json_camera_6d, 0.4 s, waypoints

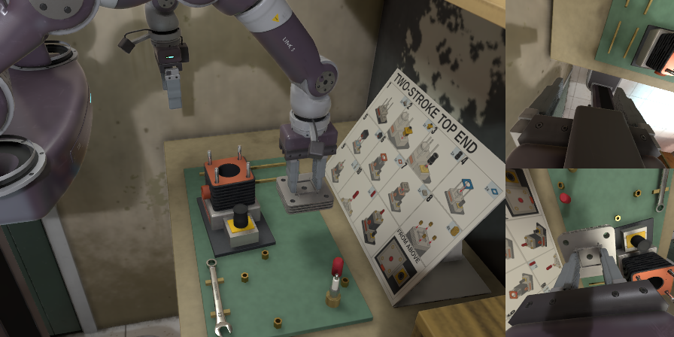R 101 27 850, 1 81 58, -98 13 -17, 39. L -191 -177 1034, 0 81 58, 30 56 -78, 94. Base. Camera 677, 0 -81 -58
{"right": {"position": [0.101, 0.027, 0.850], "rotation": [0.208, 0.569, -0.796, -0.978, 0.127, -0.165], "gripper": 0.039}, "left": {"position": [-0.191, -0.177, 1.034], "rotation": [0.955, -0.172, 0.243, 0.297, 0.556, -0.777], "gripper": 0.094}, "base": [0.000, 0.000, 0.000]}

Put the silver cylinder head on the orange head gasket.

{"right": {"position": [0.043, -0.053, 0.832], "rotation": [0.245, 0.567, -0.787, -0.970, 0.141, -0.200], "gripper": 0.027}, "left": {"position": [-0.191, -0.177, 1.034], "rotation": [0.955, -0.172, 0.242, 0.297, 0.556, -0.776], "gripper": 0.094}, "base": [0.000, 0.000, 0.000]}
